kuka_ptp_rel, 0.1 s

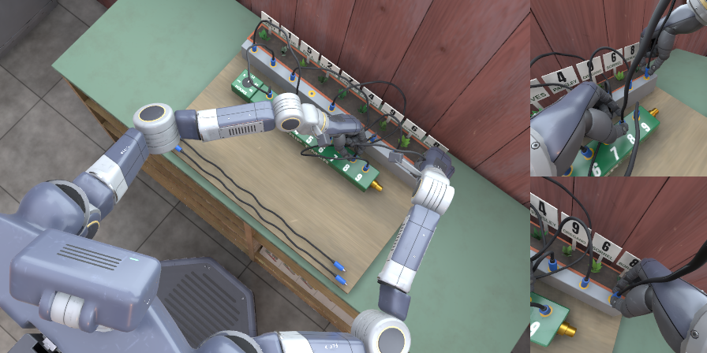R joints 36 77 -72 53 69 -57 16, 706 -258 110, 0 17 -98, 100 1 0, 0, tips 14 37 124, 18 57 126, 7 45 63, -10 43 56, -22 41 51. L joints 6 67 -67 52 74 -42 25, 646 -117 91, -12 -55 -83, -94 33 -8, 5, tips 15 -32 124, 16 -61 125, 6 -44 74, -10 -41 66, -22 -39 60. Torso joints 586. Base. Camera 170 -211 1363, 21 17 -96, 64 -77 1

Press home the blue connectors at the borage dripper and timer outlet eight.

R: PTP_REL {A1 -0.06, A2 -0.18, A3 -0.01, A4 -0.18, A5 -0.06, A6 0.17, A7 -0.14}
R: GRIP(0.4)
L: PTP_REL {A1 -0.06, A2 0.01, A3 0.02, A4 -0.11, A5 0.05, A6 0.01, A7 -0.07}
L: GRIP(5.3)
